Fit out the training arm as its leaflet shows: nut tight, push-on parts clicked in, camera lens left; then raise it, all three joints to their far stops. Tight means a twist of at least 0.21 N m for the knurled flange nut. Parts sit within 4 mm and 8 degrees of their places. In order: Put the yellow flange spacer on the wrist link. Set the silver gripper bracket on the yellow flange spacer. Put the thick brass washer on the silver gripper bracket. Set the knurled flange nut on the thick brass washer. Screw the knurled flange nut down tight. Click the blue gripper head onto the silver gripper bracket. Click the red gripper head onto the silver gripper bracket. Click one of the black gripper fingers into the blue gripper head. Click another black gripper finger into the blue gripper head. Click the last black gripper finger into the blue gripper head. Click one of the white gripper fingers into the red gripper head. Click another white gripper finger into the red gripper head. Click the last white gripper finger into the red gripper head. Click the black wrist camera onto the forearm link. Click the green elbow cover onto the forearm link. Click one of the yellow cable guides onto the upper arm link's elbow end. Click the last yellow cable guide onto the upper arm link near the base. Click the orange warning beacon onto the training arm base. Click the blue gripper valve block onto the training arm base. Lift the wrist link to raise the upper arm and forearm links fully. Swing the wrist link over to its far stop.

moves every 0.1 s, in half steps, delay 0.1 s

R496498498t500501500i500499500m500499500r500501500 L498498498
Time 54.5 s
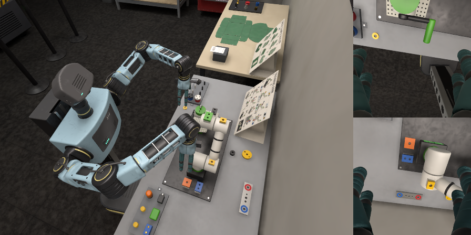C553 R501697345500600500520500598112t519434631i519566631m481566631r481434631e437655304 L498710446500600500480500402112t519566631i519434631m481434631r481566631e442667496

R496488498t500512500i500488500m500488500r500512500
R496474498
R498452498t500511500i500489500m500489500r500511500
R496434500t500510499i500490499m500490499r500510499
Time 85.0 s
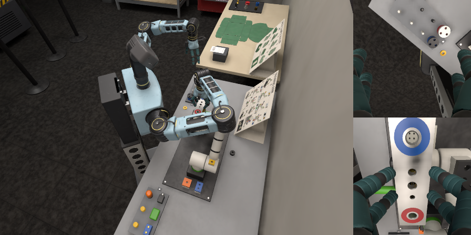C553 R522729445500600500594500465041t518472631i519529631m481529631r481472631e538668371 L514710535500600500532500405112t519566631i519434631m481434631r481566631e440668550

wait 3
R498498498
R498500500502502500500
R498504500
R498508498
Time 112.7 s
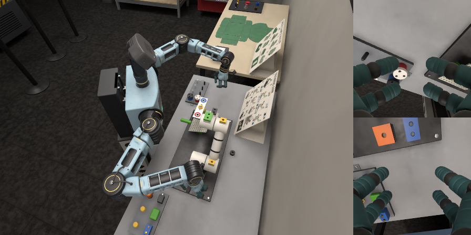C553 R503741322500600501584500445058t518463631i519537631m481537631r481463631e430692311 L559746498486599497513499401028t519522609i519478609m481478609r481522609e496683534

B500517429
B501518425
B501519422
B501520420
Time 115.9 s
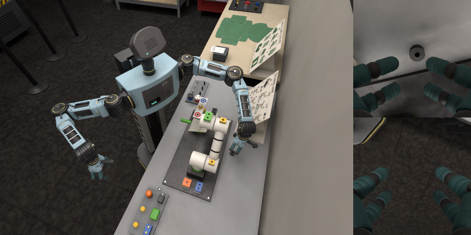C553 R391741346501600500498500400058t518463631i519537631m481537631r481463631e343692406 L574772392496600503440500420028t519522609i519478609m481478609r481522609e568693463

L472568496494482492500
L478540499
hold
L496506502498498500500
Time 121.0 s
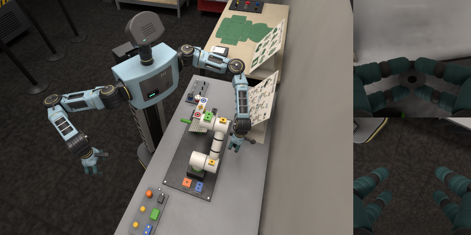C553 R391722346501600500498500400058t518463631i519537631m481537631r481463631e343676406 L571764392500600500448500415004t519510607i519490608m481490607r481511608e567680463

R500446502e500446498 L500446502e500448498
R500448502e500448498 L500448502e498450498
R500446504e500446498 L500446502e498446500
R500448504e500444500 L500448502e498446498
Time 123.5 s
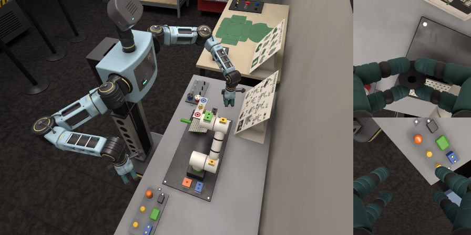C553 R436706330500600500550500413058t518463631i519537631m481537631r481463631e364657356 L567748461500600500499500400004t519510607i519490608m481490607r481511608e528663519

B492490543
B494493532
B496496519
B499498507
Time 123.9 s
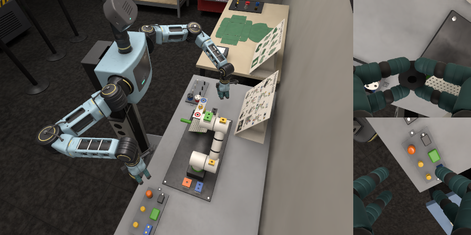C553 R449706330500600500561500421058t518463631i519537631m481537631r481463631e373657346 L560748478500600500513500401004t519510607i519490608m481490607r481511608e513663530

hold
hold
hold
hold
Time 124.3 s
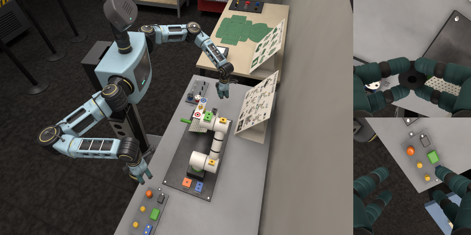C553 R450706330500600500562500421058t518463631i519537631m481537631r481463631e374657345 L560748478500600500514500401004t519510607i519490608m481490607r481511608e512663530

L485482489
L469466474
L448444455
L433432442500498500500
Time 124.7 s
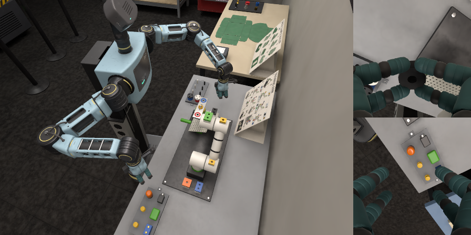C553 R449706330500600500562500421058t518463631i519537631m481537631r481463631e374658345 L557745476500600500514500401004t519510607i519490608m481490607r481511608e512661531

L422426433
L414426427
L408430425
L406436425500498502500
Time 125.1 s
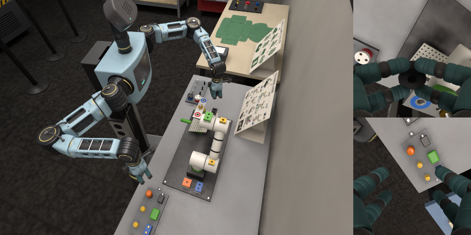C553 R449706330500600500562500421058t518463631i519537631m481537631r481463631e374657345 L544733464501600500515500401004t519510607i519490608m481490607r481511608e513656531

L402444424
L402450424
L413462437
L429472452e508480464
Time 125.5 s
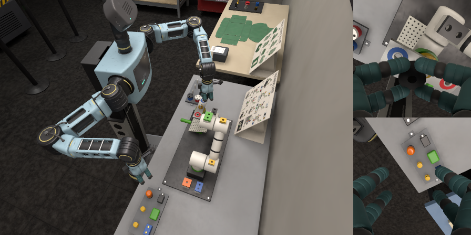C553 R449706330500600500562500421058t518463631i519537631m481537631r481463631e374657345 L528724452501600500516500401004t519510607i519490608m481490607r481511608e514652526

Re502502498 L456484471e507486474
L477492489e503494486
hold
hold
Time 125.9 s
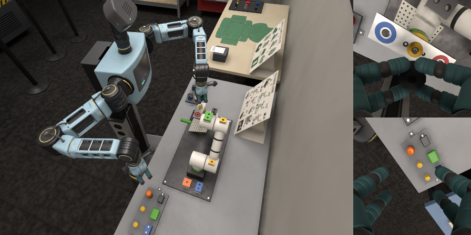C553 R449706330500600500562500421058t518463631i519537631m481537631r481463631e374658345 L521721446500600500516500401004t519510607i519490608m481490607r481511608e515650521

hold
hold
L502516496
L506536494
L506552494
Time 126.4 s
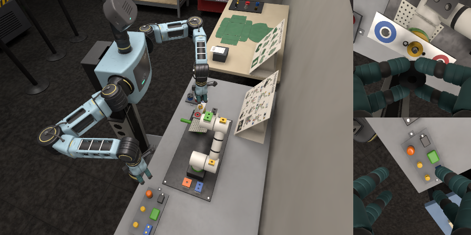C553 R449706330500600500562500421058t518463631i519537631m481537631r481463631e374658345 L521722446500600500516500401004t519510607i519490608m481490607r481511608e516650521

L506556498
L502548500
L500536502
L498520502
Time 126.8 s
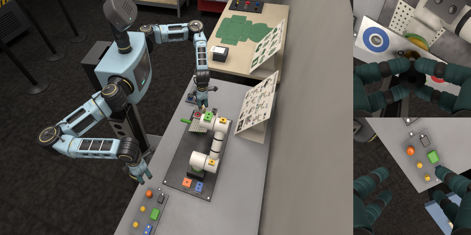C553 R449706330500600500562500421058t518463631i519537631m481537631r481463631e374658345 L522730445499600500516500401004t519510607i519490608m481490607r481511608e516655519

hold
hold
hold
hold
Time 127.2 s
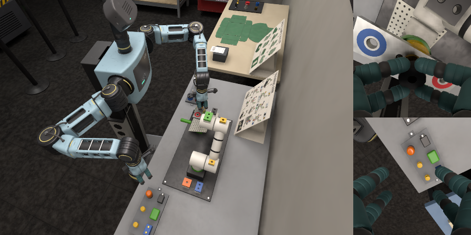C553 R449706330500600500562500421058t518463631i519537631m481537631r481463631e374658345 L522733445500600500516500401004t519510607i519490608m481490607r481511608e516656518

L500500504500498498500
hold
L500502504
L498506504
L498510502
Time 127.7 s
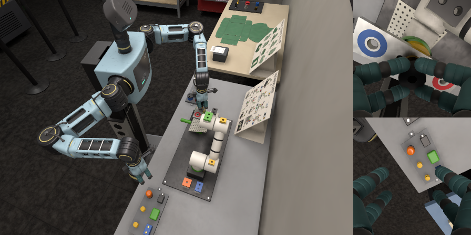C553 R449706330500600500562500421058t518463631i519537631m481537631r481463631e374658345 L523733445501600500516500401004t519510607i519490608m481490607r481511608e516656518

L498510502
L498510502
L500510502
L498498502
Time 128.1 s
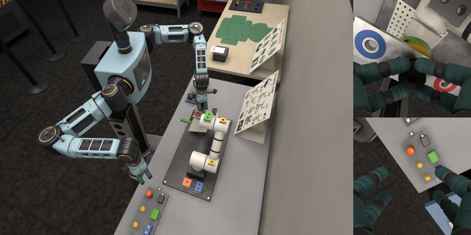C553 R449706330501600500562500421058t518463631i519537631m481537631r481463631e374658345 L522735445501600500516500401004t519510607i519490608m481490607r481511608e516657518

L500498502
hold
hold
hold
hold
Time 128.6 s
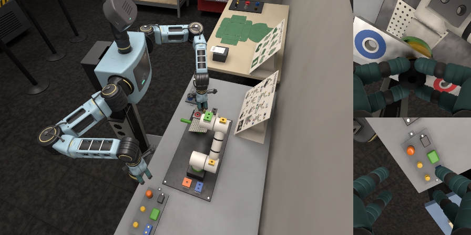C553 R449706330500600500562500421058t518463631i519537631m481537631r481463631e374658345 L522735445500600500516500401004t519510607i519490608m481490607r481511608e516657518

L500500502500506500500
L500500502500540500500
L500500502500580500500
L500502502500612500500
L500502502498628500500
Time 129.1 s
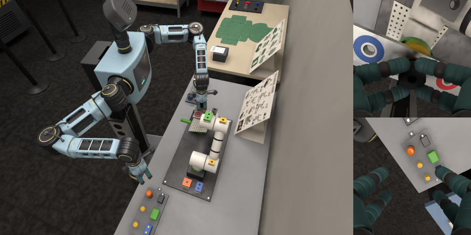C553 R449706330501600500562500421058t518463631i519537631m481537631r481463631e374658345 L522735445500600500497500400004t519510607i519490608m481490607r481511608e516657518

L500500502498632500500
L500500502500634500500
L500500502500634500500
L500502504500634500500
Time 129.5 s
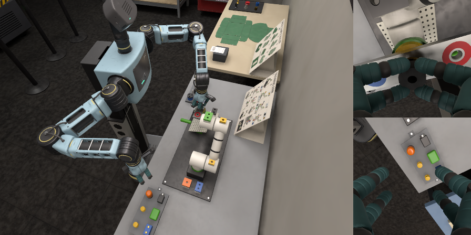C553 R449706330500600500562500421058t518463631i519537631m481537631r481463631e374658345 L522735445500600499430500428004t519510607i519490608m481490607r481511608e516656518

L500500504500632500500
L500500504500632500500
L500502504500632500500
L500502504500634500500
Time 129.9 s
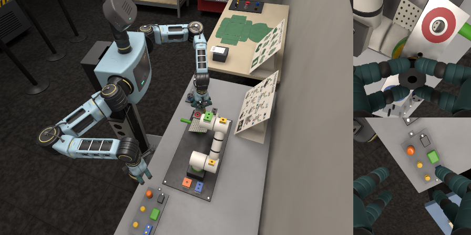C553 R449706330501600500562500421058t518463631i519537631m481537631r481463631e374658345 L522735445500600500401500488004t519510607i519490608m481490607r481511608e516655518

L500500504500634500500
L500500502500634500500
L500502502500634500500
L500502502500628500500
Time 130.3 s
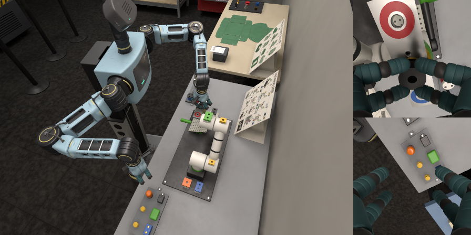C553 R449706330501600500562500421058t518463631i519537631m481537631r481463631e374658345 L522735445500600500421500561004t519510607i519490608m481490607r481511608e516655518

L500502504500594500500
L500500504500552500500
hold
hold
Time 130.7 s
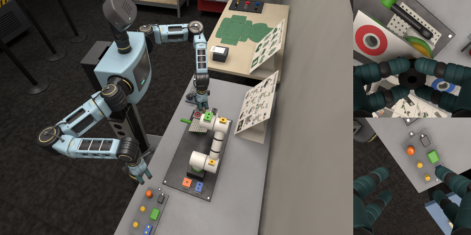C553 R449706330501600500562500421058t518463631i519537631m481537631r481463631e374658345 L522735445500600500477500597004t519510607i519490608m481490607r481511608e516655517

hold
hold
L500500502500496500500
L500500502500484500500t500502500i500500499m500500499r500499499
L500500504500446502500t500506501i500494501m500494501r500505501
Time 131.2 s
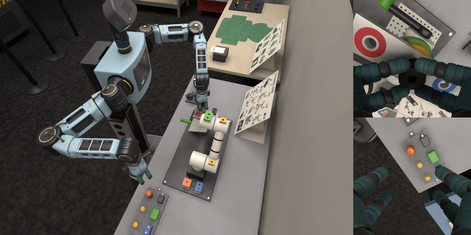C553 R449706330501600500562500421058t518463631i519537631m481537631r481463631e374658345 L522735445500600500479500598004t519510607i519490608m481490607r481511608e516655517

L500500504500404502500t500508502i500491502m500492502r500508502
L500500502500374500500t500508502i500491502m500492502r500508502
L500500502500362500500i500493501r500507501
L498500502498358500500t500502500i500497500m500498500r500503500
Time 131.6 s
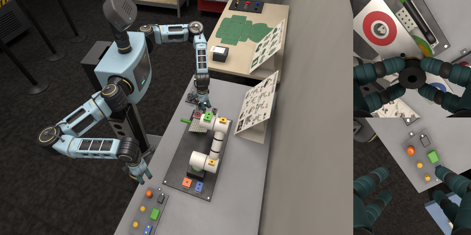C553 R449706330500600500562500421058t518463631i519537631m481537631r481463631e374658345 L523735445499600500440499580018t519517609i519483609m481483609r481517609e516655518

L498500504498358500500i500499500r500501500
L498500504498358500500t500499500i500501500r500499500e500502502
L498498502500358500500
L498498502500358500500
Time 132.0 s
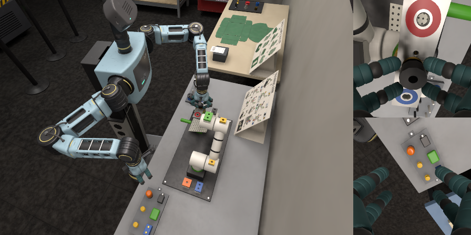C553 R449706330500600500562500421058t518463631i519537631m481537631r481463631e374658345 L523736445500600499401500510023t519519609i519480609m481481609r481519609e516657518

L498498502500356500500
L498500502500356500500
L498500502500358500500
L498500504500358500500
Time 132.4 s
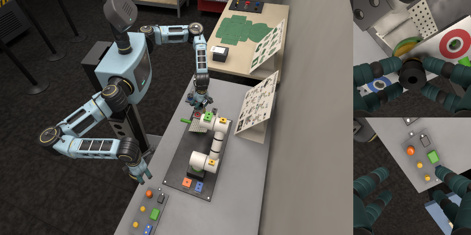C553 R449706330500600500562500421058t518463631i519537631m481537631r481463631e374658345 L523735445500600500426500433021t519519609i519481609m481481609r481519609e516658519

L498500504500358500500
L500500502500358500500
L498500502500358500500
L498500502500358500500
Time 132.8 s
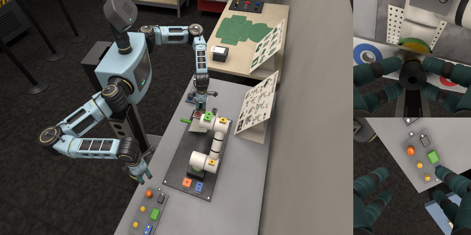C553 R449706330500600500562500421058t518463631i519537631m481537631r481463631e374658345 L523735445500600500499500400021t519519609i519481609m481481609r481519609e515660519

L498498502500356498500
L498498502500356498500e498508500
L498500502500358500500
L498500502500358500500
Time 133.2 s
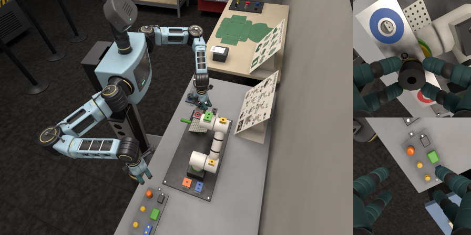C553 R449706330500600500562500421058t518463631i519537631m481537631r481463631e374658345 L523735445501600500573500432021t519519609i519481609m481481609r481519609e515662519

L500500502500358500500
L500500502500358500500e498512500
L500498502498358500500t500495500i500505500m500505500r500495500
L498500502500358500500
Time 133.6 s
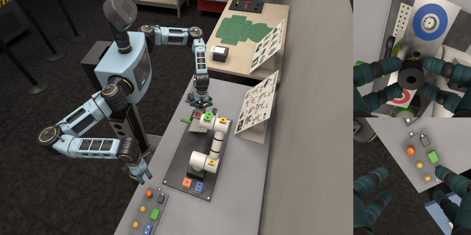C553 R449706330500600500562500421058t518463631i519537631m481537631r481463631e374658345 L523736445500600501600500508021t519519609i519481609m481481609r481519609e515664519

L498500502500358500500t500495500i500505500r500495500
L498498502500356500500t500495500i500505500m500505500r500495500
L498498504498364500500t500499500i500500499m500505500r500495500e498508502
L498498502498402500500i500499500m500505500r500495500
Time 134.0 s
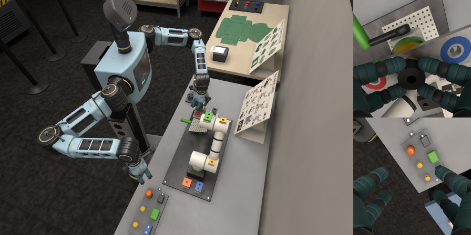C553 R449706330501600500562500421058t518463631i519537631m481537631r481463631e374658345 L523736445500600501562499579011t519513609i519486609m481486609r481513609e514667520

L500500502m500499500r500495500
Lr500494499
Lr500494499
Lt500498499i500502499m500503498r500498498
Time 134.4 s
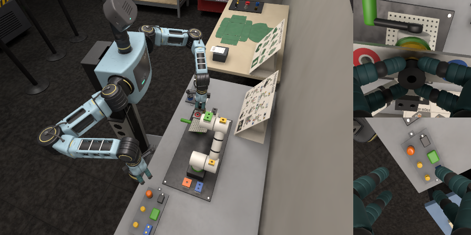C553 R449706330500600500562500421058t518463631i519537631m481537631r481463631e374658345 L523735445499600500524500597012t519513610i519485609m481487610r481509610e514667520

Lt500496497i500506497m500507496r500496496
L498500500500524500500t500495496i500509494m500510494r500493493
L498500502500568500500i500508495m500508495
L498500502500608500500m500506497
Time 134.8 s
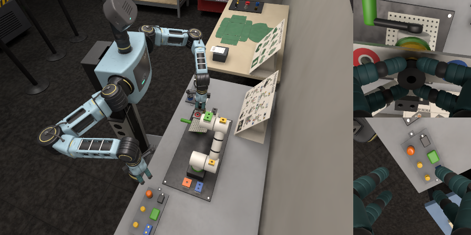C553 R449706330500600500562500421058t518463631i519537631m481537631r481463631e374658345 L523736445499600500526500596009t519512608i519487608m481489608r481508609e514667520

L498500502500632500500t500496498i500507496m500506497r500492495
L498500502500640498500m500507496r500492494
L498500504500642498500
L498502504500642498500t500496498
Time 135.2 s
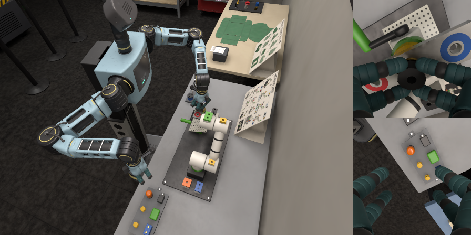C553 R449706330500600500562500421058t518463631i519537631m481537631r481463631e374658345 L523736445500600500581500559008t519511608i519488608m481490608r481508609e514666520

L498502504502642500500
L498502504502642500500
L500500504500644500500
L500500504500644500500
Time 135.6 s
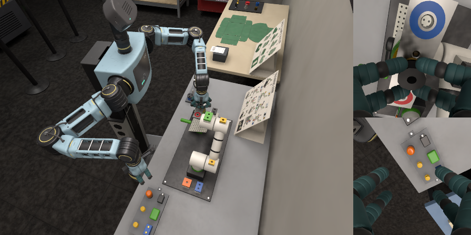C553 R449706329501600500562500421058t518463631i519537631m481537631r481463631e374658345 L522736445500600501598500480008t519511608i519488608m481490608r481508609e515664519

L500500504500642500500
L500502504500642498500
L500502504500642500500
L502502504500642500500
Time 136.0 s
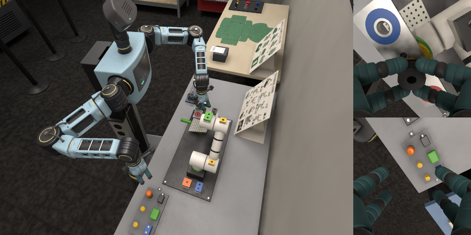C553 R449706330501600500562500421058t518463631i519537631m481537631r481463631e374658345 L522736445500600501551500414007t519511608i519488608m481490608r481508609e515662519

L502500504500642500500
L502500504498642500500
L502502504498642500500
L502502504500642500500
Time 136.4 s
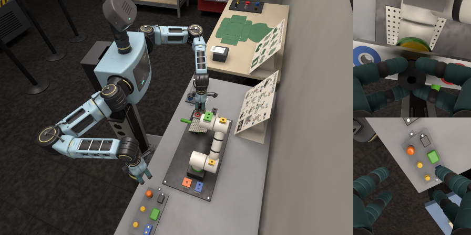C553 R449706330501600500562500421058t518463631i519537631m481537631r481463631e374658345 L522736445500600500472500404007t519511608i519488608m481490608r481508609e515660519

L502500502500642500500
L502500502500644500500
L502502502500644500500
L502502502498642500500i500508495r500492495
